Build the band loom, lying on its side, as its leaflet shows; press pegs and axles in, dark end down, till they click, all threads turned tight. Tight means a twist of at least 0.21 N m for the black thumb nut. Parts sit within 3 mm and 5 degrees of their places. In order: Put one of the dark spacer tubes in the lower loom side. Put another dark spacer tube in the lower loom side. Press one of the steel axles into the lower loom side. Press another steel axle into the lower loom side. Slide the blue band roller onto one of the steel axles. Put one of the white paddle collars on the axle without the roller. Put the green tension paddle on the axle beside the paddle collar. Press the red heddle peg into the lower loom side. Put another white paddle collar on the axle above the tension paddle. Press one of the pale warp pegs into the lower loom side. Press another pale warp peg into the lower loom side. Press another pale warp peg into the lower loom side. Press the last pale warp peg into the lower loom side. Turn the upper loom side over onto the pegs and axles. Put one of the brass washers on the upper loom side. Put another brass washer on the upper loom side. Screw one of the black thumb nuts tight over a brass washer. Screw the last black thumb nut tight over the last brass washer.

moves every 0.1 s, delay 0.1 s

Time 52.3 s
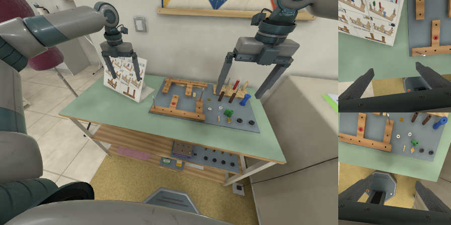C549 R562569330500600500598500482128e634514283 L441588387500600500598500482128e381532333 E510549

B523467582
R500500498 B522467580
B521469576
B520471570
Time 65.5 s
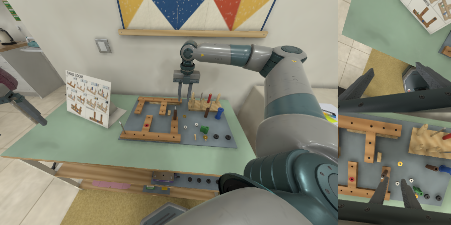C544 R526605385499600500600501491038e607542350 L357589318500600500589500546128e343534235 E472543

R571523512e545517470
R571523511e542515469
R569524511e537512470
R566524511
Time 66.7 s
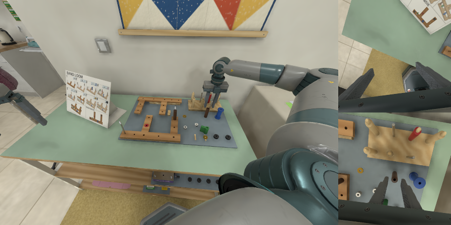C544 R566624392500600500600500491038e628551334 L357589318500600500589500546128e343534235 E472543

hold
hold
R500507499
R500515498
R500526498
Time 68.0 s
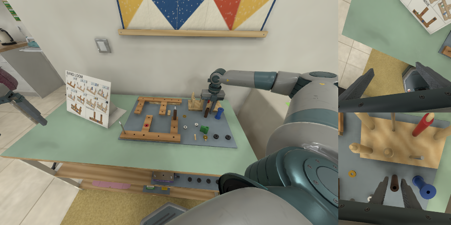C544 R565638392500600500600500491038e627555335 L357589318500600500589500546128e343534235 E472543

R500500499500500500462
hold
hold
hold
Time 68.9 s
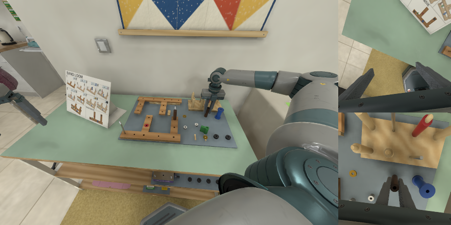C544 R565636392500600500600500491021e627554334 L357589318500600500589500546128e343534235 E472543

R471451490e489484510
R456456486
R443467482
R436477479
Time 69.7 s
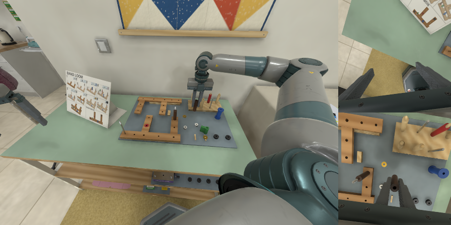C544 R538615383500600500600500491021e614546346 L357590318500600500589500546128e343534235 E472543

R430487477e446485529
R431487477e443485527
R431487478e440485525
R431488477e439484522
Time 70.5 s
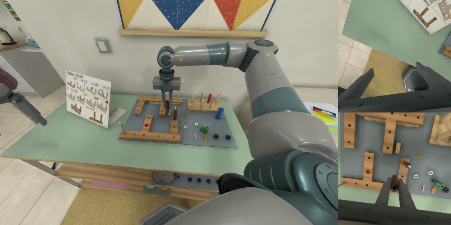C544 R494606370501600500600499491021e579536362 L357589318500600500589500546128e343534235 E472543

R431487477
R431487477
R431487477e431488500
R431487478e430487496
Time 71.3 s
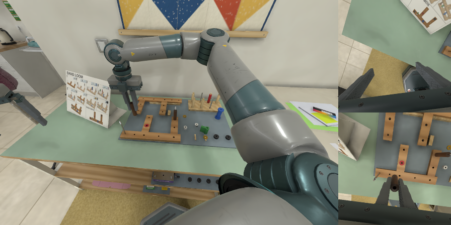C544 R451598357501600500600499491021e535529363 L357590318500600500589500546128e343534235 E472543

R455500485
R470509490
R485514494
R494513497
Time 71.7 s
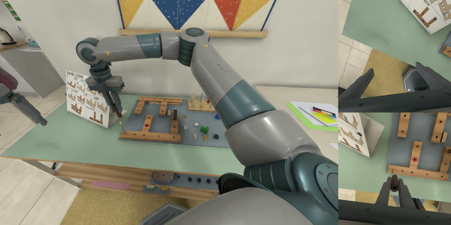C544 R434598352500600500600500491021e518529359 L357590318500600500589500546128e343534235 E472543

R499509499
R501505499
hold
hold
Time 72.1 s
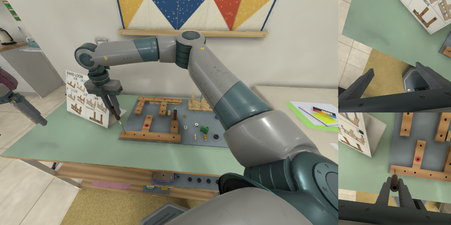C544 R433600352500600500600500491021e518531359 L357590318500600500589500546128e343534235 E472543

hold
hold
hold
R502500500
R503500500
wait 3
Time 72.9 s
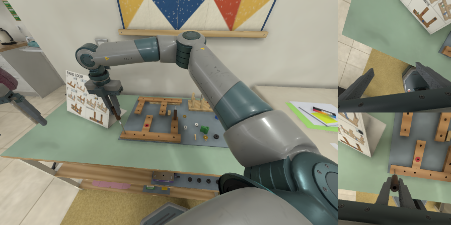C544 R433600352500600500600500491021e518531360 L357590318500600500589500546128e343534235 E472543

hold
R501506499
R501512499
R501515499
R501515500
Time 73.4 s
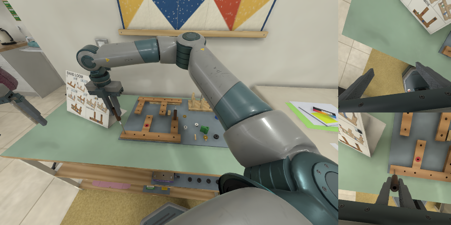C544 R433602352500600500600500491021e518531360 L357590318500600500589500546128e343534235 E472543

R501515500
R502519499
R502530499
R501541500e497520503
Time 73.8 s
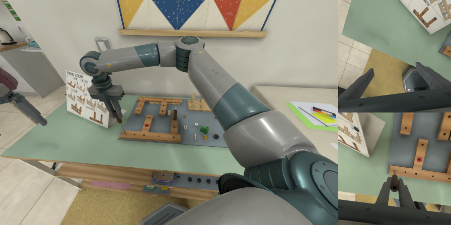C544 R433607352500600500600500491021e518534360 L357590318500600500589500546128e343534235 E472543

R501551500
R501555499
R501552499
R501544499
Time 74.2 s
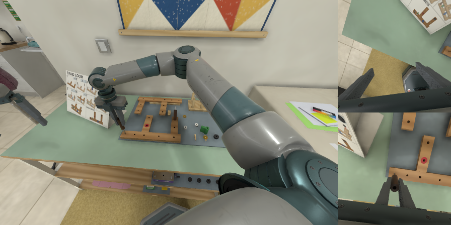C544 R433623352500600500600500491021e517542361 L357590318500600500589500546128e343534235 E472543

R501532499
R501522500
hold
hold
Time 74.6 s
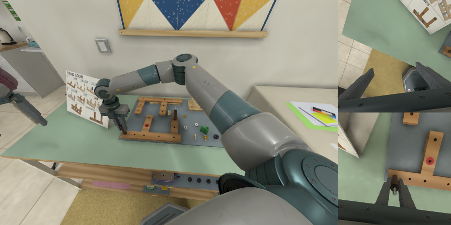C544 R433633352500600500600500491021e516549362 L357590318500600500589500546128e343534235 E472543

hold
hold
hold
R501501499500500500514
hold
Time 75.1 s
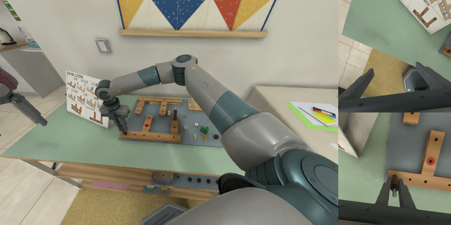C544 R433634352500600500600500491021e516549362 L357590318500600500589500546128e343534235 E472543

hold
hold
R501495500
R501486500
R501470500
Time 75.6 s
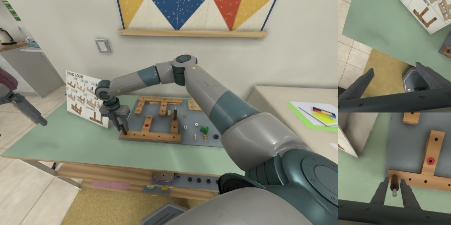C544 R433633352500600500600500491035e516549362 L357590318500600500589500546128e343534235 E472543

R501454500
R504440500
R507432502e508458496
R517435508
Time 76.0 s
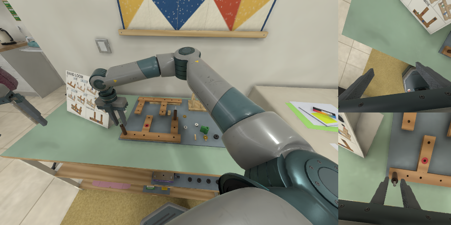C544 R434616352500600500600500491035e518540361 L357590318500600500589500546128e343534235 E472543

R530443516
R544459525500500500489
R555477532
R561491536
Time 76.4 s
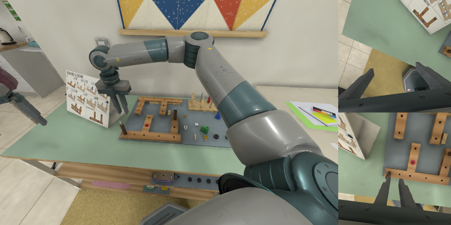C544 R442602357500600500600500491024e526531362 L357589318500600500589500546128e343534235 E472543

R565501538
R565505538e561505506
R566506538
R565506538
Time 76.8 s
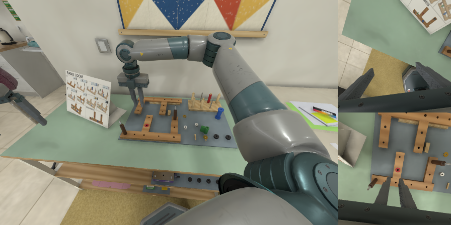C544 R464601371499600500600501491024e550532365 L357589318500600500589500546128e343534235 E472543

R565506538
R565507538
R566507538e553508494
R566507538
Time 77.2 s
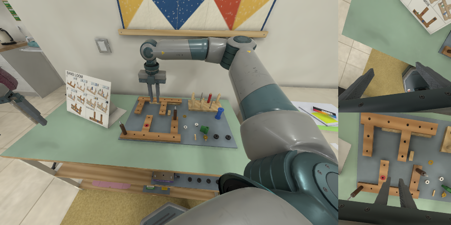C544 R484603383499600500600501491024e568535364 L357589318500600500589500546128e343534235 E472543

R566506538
R565506538
R565506538
R565506538e537507489
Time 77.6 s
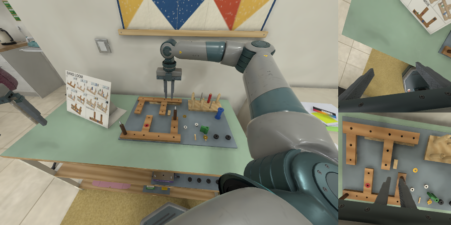C544 R502605393499600500600501491024e580538362 L357589318500600500589500546128e343534235 E472543

R565506538
R565506538
R565507538
R565507538
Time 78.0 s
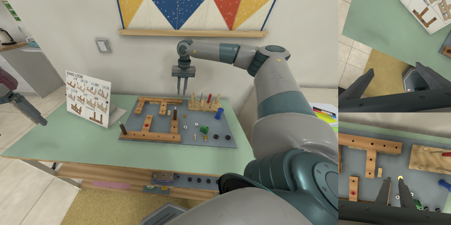C544 R525607407499600500600501491024e594541357 L357589318500600500589500546128e343534235 E472543

R565506538
R565506537e516503493
R564506537
R563507537
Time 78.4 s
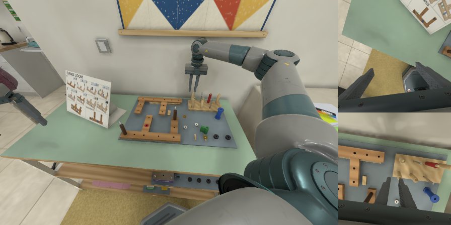C544 R545609419499600499600501491024e600543354 L357589318500600500589500546128e343534235 E472543

R560507535
R550512529
R534519519
R518522510
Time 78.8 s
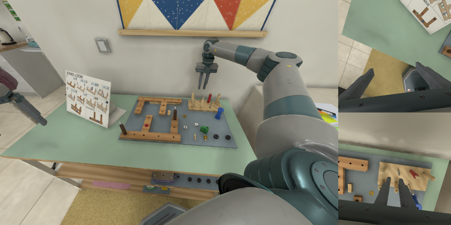C544 R560611428499600499600501491024e601545353 L357589318500600500589500546128e343534235 E472543

R507520503
R502514500
hold
R500503499
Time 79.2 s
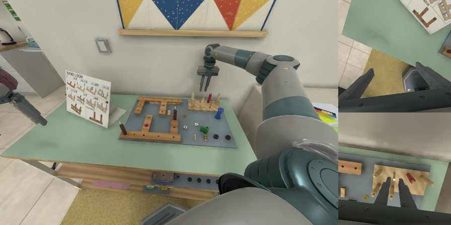C544 R563617430500600500600500491024e602548354 L357589318500600500589500546128e343534235 E472543

hold
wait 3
R499500499
R498500499
hold
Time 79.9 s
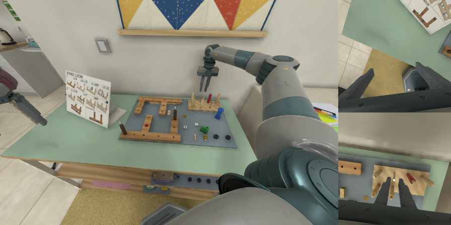C544 R563617430500600500600500491024e602548354 L357589318500600500589500546128e343534235 E472543

hold
hold
hold
R500507498
R500516498
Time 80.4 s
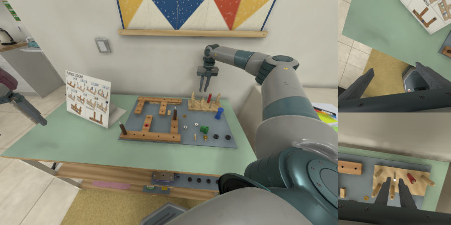C544 R562617430500600500600500491024e601548354 L357589318500600500589500546128e343534235 E472543

R501529498
R501537499
R500537499
R500532499
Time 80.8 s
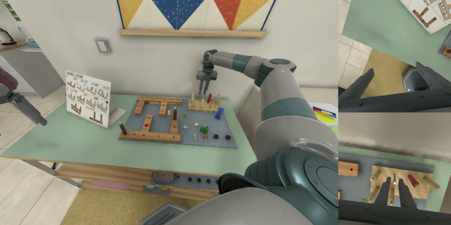C544 R563626429500600500600500491024e601551354 L357589318500600500589500546128e343534235 E472543

R500521499
R500512499500500500500
hold
hold
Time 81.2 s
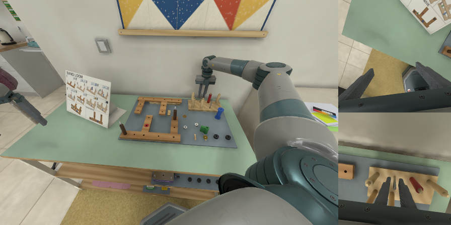C544 R563633429500600500600500491024e601554354 L357589318500600500589500546128e343534235 E472543

R500501499
R500501499500500500476
hold
R500500499
hold
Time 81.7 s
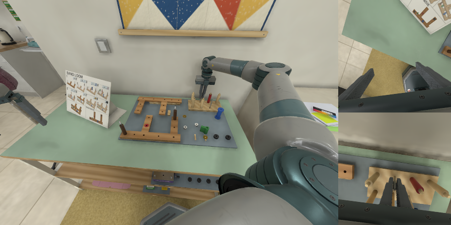C544 R563633429500600500600500491007e601554354 L357589318500600500589500546128e343534235 E472543

R500498499
R500490499
R500479499
R500462499e501482498
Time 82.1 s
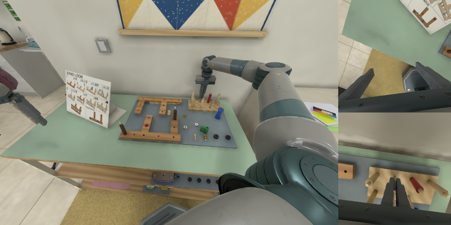C544 R562631429500600500600500491007e601553354 L357589318500600500589500546128e343534235 E472543

R500447498e499476500
R496436496
R490433491
R476442482
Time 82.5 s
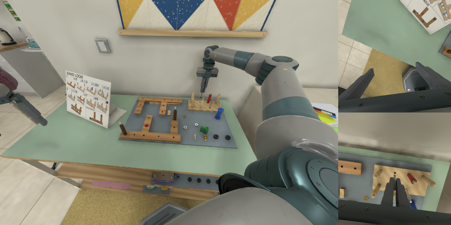C544 R562614429500600500600500491007e602546353 L357590318500600500589500546128e343534235 E472543

R462455473
R451475465
R444491460e493491502
R441502458
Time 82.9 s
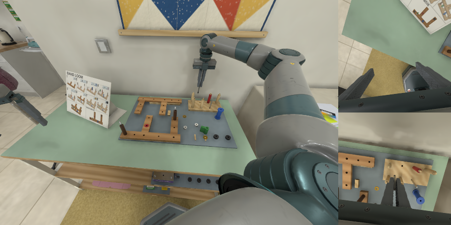C544 R548602420500600500600500491007e601542353 L357590318500600500589500546128e343534235 E472543

R440508457
R439510456
R439510456
R439510456
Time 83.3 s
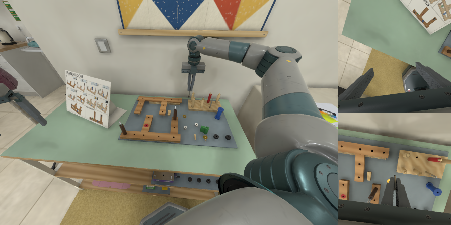C544 R529604407501600500600499491007e597540355 L357589318500600500589500546128e343534235 E472543

R439511456e472497512
R440511456e468497513
R440511456e465495513
R440511456
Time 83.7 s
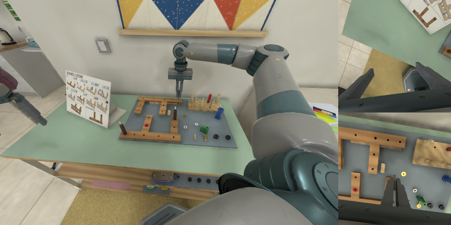C544 R510608394501600500600499491007e588540359 L357589318500600500589500546128e343534235 E472543

R440510457
R440510457
R440510457
R439511456e448498510
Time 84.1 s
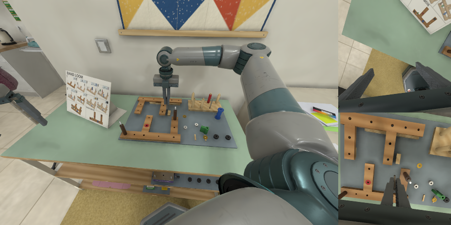C544 R494611383501600500600499491007e578540362 L357590318500600500589500546128e343534235 E472543

R439511456e446496508
R440510456
R440510457
R440510457
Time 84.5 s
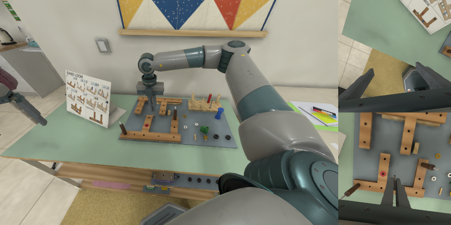C544 R472614368501600500600499491007e557538366 L357589318500600500589500546128e343534235 E472543

R440510457
R442510458
R447511461
R460515471
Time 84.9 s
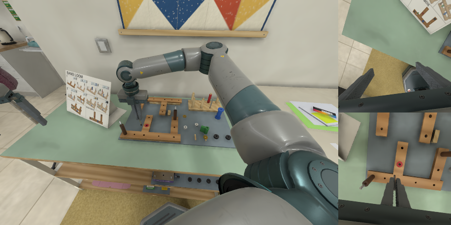C544 R456617357501600500600499491007e542540366 L357589318500600500589500546128e343534235 E472543

R475519481e470507496
R488520490e484507498
R496516496e494507500
hold
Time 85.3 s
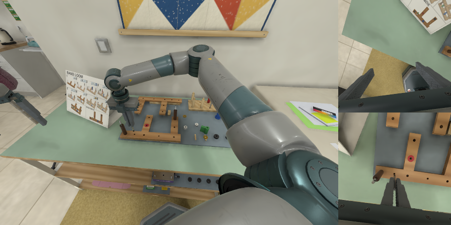C544 R447623350500600500600500491007e530542365 L357589318500600500589500546128e343534235 E472543

hold
hold
R501501499
hold
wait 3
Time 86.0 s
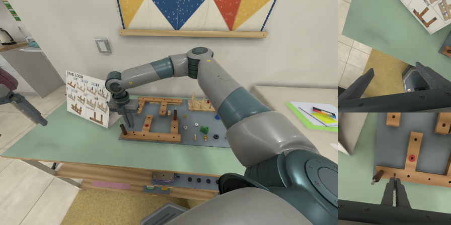C544 R447624350500600500600500491007e530544365 L357590318500600500589500546128e343534235 E472543

R502501500
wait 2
R502506499
R502511498
R502514498
